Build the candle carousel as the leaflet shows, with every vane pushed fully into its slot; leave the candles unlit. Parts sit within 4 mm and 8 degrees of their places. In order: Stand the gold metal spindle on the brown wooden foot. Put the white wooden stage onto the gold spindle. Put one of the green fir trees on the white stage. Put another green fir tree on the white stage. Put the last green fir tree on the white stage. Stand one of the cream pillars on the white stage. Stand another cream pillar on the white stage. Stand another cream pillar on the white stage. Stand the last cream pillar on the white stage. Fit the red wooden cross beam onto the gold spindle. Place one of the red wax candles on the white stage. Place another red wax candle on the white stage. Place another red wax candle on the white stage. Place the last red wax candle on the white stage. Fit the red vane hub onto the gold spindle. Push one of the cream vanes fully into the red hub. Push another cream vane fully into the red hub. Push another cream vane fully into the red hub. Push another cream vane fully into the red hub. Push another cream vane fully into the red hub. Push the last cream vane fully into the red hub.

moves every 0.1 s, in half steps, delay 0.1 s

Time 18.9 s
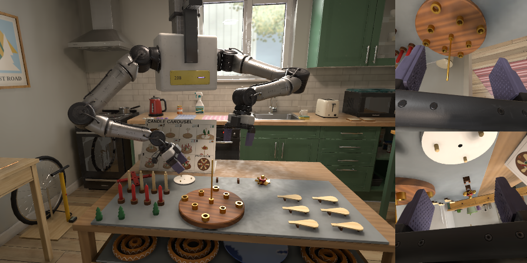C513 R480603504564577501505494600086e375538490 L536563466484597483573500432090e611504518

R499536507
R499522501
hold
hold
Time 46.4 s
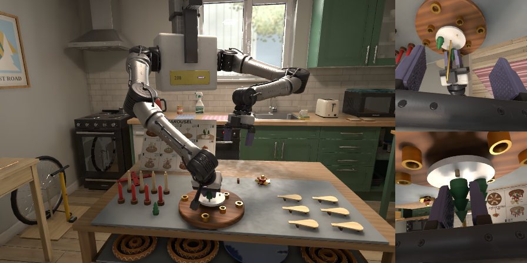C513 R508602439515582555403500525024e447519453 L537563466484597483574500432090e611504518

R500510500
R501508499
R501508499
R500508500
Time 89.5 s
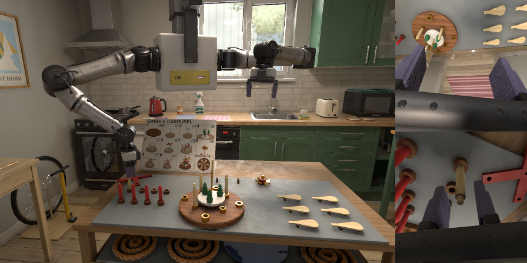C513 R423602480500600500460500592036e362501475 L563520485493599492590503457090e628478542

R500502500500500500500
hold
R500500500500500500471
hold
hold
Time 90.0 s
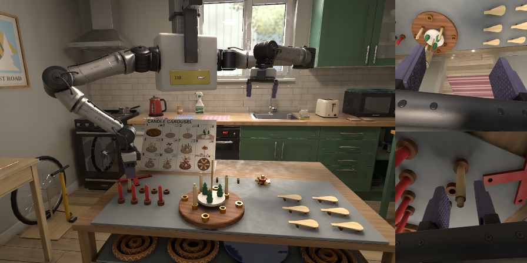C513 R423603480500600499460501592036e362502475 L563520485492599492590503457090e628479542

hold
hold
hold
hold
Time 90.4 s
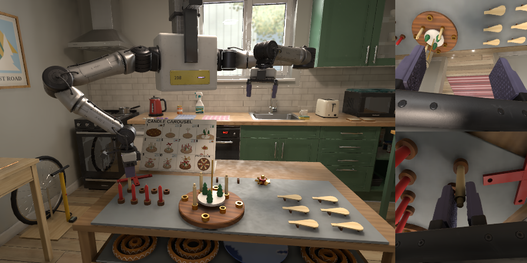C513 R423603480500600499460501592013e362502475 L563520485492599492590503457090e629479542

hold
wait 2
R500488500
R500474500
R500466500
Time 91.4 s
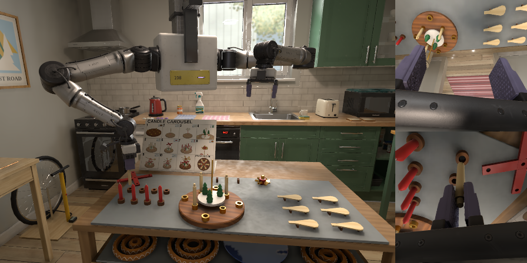C513 R424592479500600499463501593012e359497477 L563520485492599492590503457090e629479542

R587448443500516500500
R598452437500512500500
R598454437500510500500
R596454437499510499500e577488438
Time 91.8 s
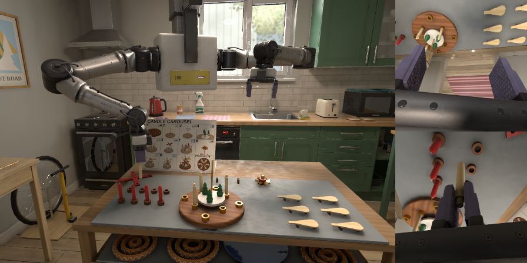C513 R442580467499600500475500597012e369496466 L563520485493599492590503457090e628479542

R598454437499510499500e581488443
R600454438500510500500e586486447
R601458440501508499500e587488454
R603462438499508499500
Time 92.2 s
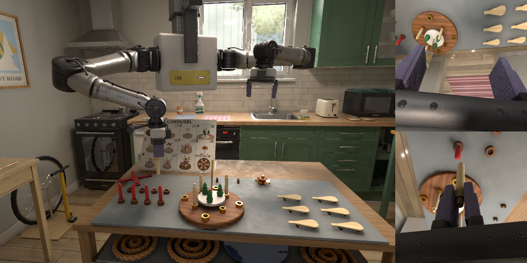C513 R463570453499600500483500598012e387494454 L563520485493599492590503457090e628479542

R604470440500510500500
R607480442500510500500
R608492444499510499500
R610516451499508499500
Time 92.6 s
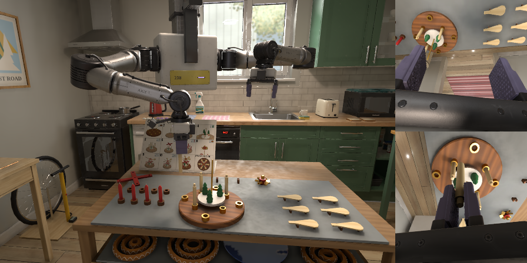C513 R486564440499600500490500599012e408493446 L563520485493599492590503457090e628479542

R604542462499506499500e613530496
R593570474499506499500e609540506
R579586485499506499500
R564582492
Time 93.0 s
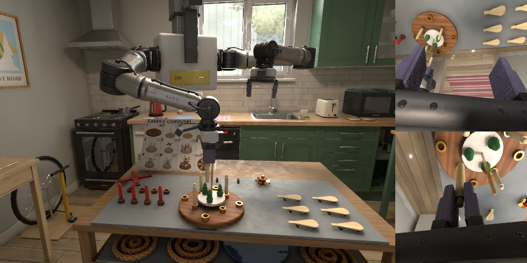C513 R509572431500600501495499600012e433499445 L563520485493599492590503457090e628479542

R548570494497502500500
R527550495497502500500
R510536498
R500528497
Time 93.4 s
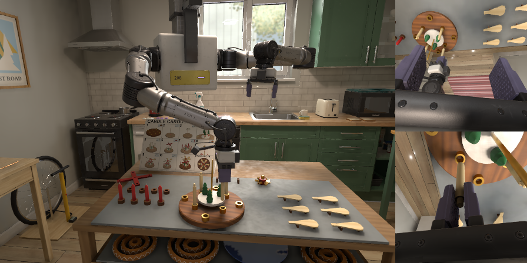C513 R520586430500600500498500600012e447509449 L563520485493599492590503457090e628479542

R499524499500500500500
R499514501
hold
hold
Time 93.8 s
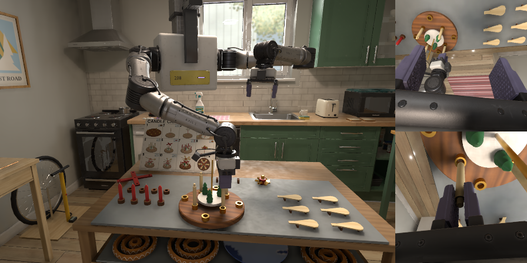C513 R521591429500600500498500600012e449512451 L563520485493599492590503457090e629479542

hold
R500502500
R499504499
R499508499500500503500
R499510499
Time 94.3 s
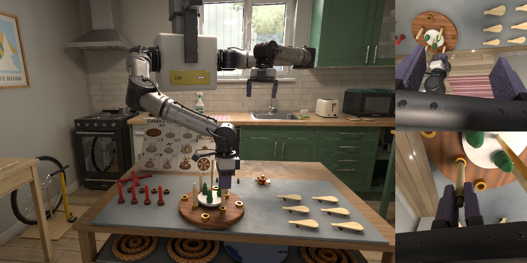C513 R520592429500600500498500600012e449512451 L563520485492599492590503457090e629479542

R501510501500500500500
R500510500
R499510499
R500510500
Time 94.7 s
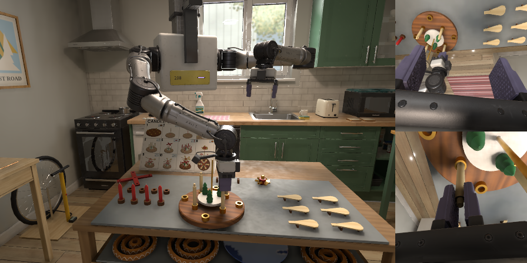C513 R520594429499600500498500600012e450513452 L563520485492599492590503457090e629479542

R500508500
R500508500
R500510500
R500510500
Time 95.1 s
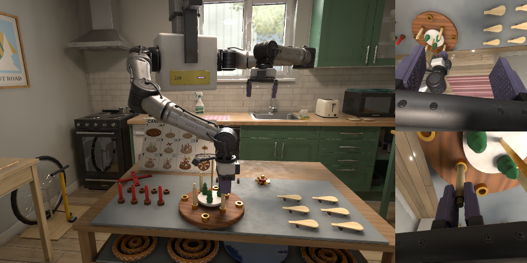C513 R520596429499600500498500600012e450515452 L563520485493599492590503457090e629479542

R500510500
hold
hold
R500502500500500500516
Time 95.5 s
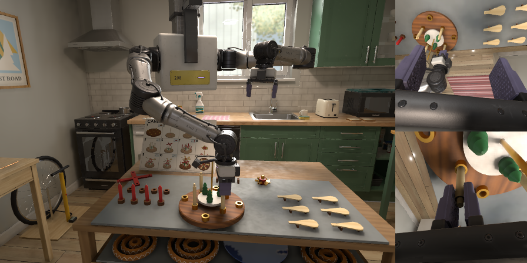C513 R520597429499600500498500600012e451516453 L563520485493599492590503457090e628479542

hold
hold
hold
hold
hold
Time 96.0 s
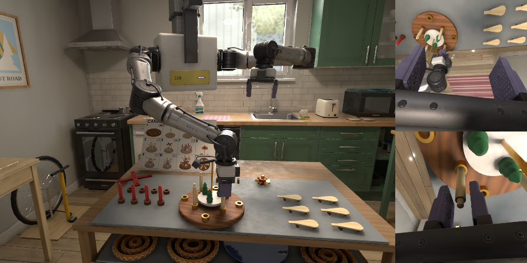C513 R520598429499600500498500600028e451516453 L563520485492599492590503457090e629479542

hold
hold
R500480500
R500456503e489470483
R504434516500494500500e483456478
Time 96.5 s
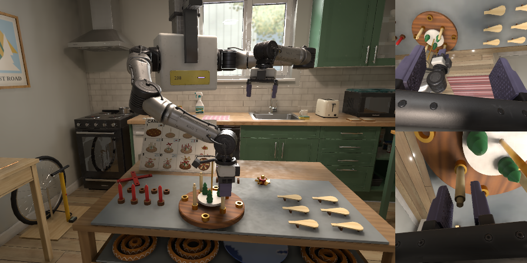C513 R520596429499600500498500600028e451515452 L563520485493599492590503457090e628479542

R510424535500488500516e481456479
R519420563500480500500e486458483
R519420583500472500500e493456485
R497438598503468500500e483464486
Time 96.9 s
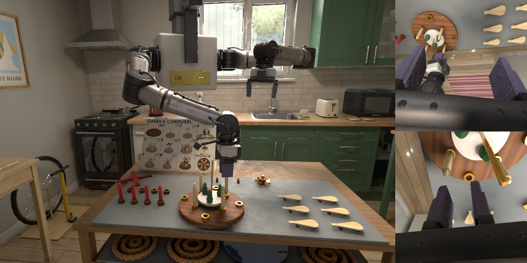C513 R523580437499600499489501599029e447505448 L563520485492599492590503457090e629479542

R469462604503470500500e467476488
R437494598501478501500
R416518586500488500500
R403536576
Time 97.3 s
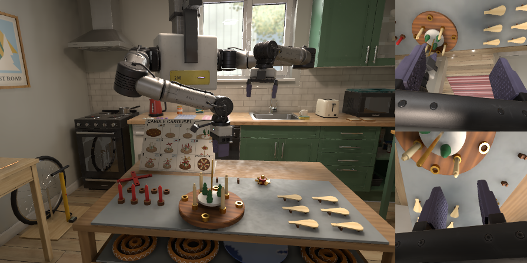C513 R517571458500600499469501595044e440500445 L563520485492599492590503457090e629479542

R399546569503498500500
R399550560501496501500
R397552556
R396550555501498501500e424524518
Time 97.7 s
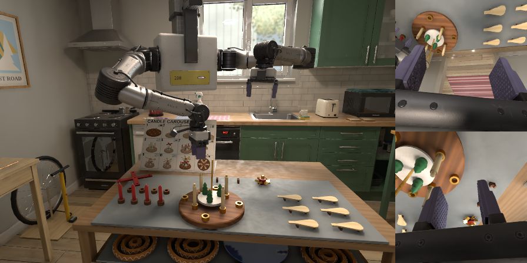C513 R495580474500600499466501594044e423506447 L563520485492599492590503457090e629479542

R394548553
R393546549500498500500
R392546548500496500500
R390542544
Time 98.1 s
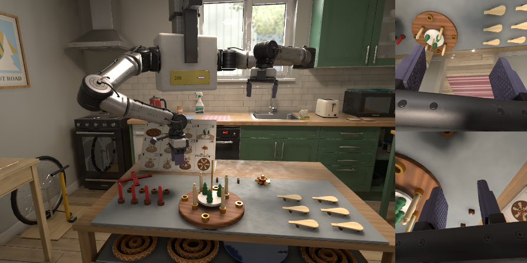C513 R472591485500600500464500593044e405512452 L563520485492599492590503457090e629479542

R389538542
R386536539500498500500e392506562
R384534538e388498572
R382530535e392488579
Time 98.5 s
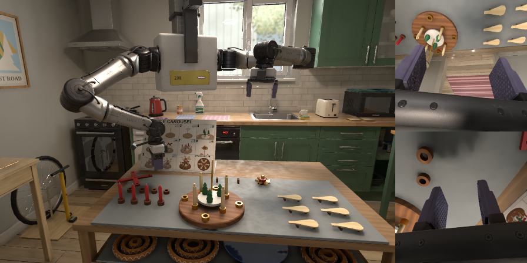C513 R447600495500600500463501593044e383514463 L563520485492599492590503457090e629479542

R380526531e398474579
R382526530500498500500e406466582
R384526529
R403526525
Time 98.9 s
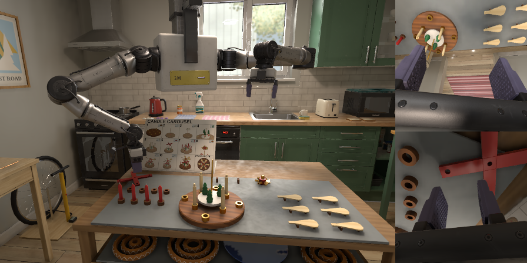C513 R421606502500600500462500592044e361509481 L563520485492599492590503457090e629479542

R428526516
R460530509
R484534504
R499522501
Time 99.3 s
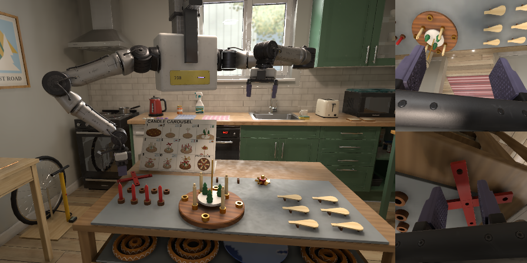C513 R405612507500600500462500592044e353505489 L563520485492599492590503457090e629479542

hold
R499500499
hold
R501502499500498500500
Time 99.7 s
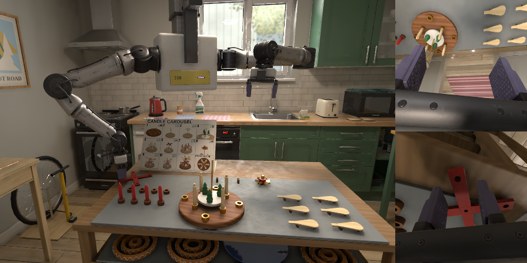C513 R404615507500600500462500592044e354507488 L563520485492599492590503457090e628479542

R501516499501498501500
R500528497501498501500
R501528496
R501522499
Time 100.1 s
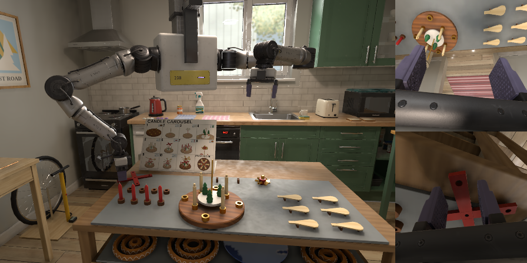C513 R404618506500600500460500592044e356509487 L563520485493599492590503457090e628479542

R499512501
hold
hold
R501500499500500500468
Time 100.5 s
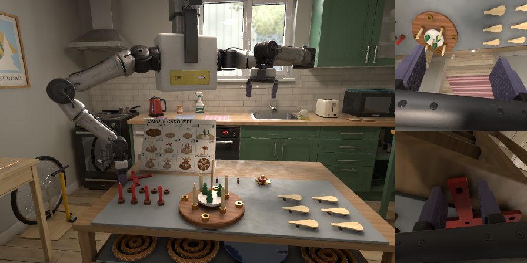C513 R404621506500600500460500592044e357511487 L563520485493599492590503457090e628479542

R501500499
hold
hold
hold
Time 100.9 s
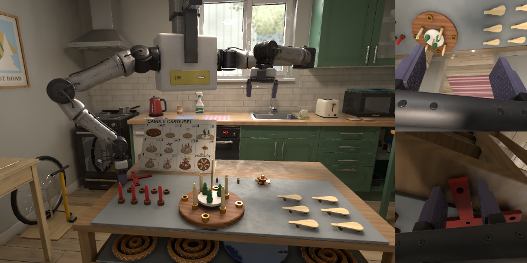C513 R405621506500600500460500592039e357511487 L563520485492599492590503457090e629479542

hold
hold
hold
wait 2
R500488500
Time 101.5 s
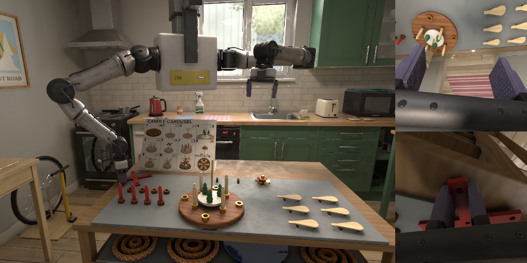C513 R405621506500600500460500592021e357511487 L563520485492599492590503457090e629479542

R501474499
R506454491
R513440479
R528434452
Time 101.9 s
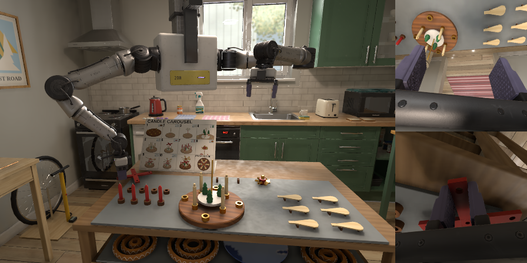C513 R405616505500600500460500592021e355507487 L563520485492599492590503457090e629479542

R545432429
R556432417
R560432419
R567434423
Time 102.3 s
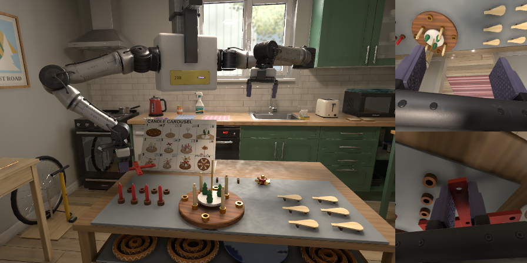C513 R414600491499600500460500592021e354499485 L563520485493599492590503457090e629479542

R574434427
R581436431500498500500
R584438437500496500500
R587440440499494499500
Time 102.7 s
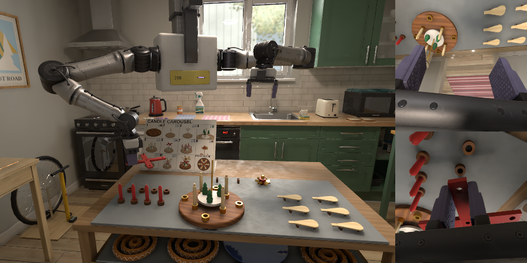C513 R430586475499600501460499591021e360497476 L563520485493599492590503457090e628479542

R590442443499494499500
R593444445500494500500
R596444448500494500500
R598444448500494500500
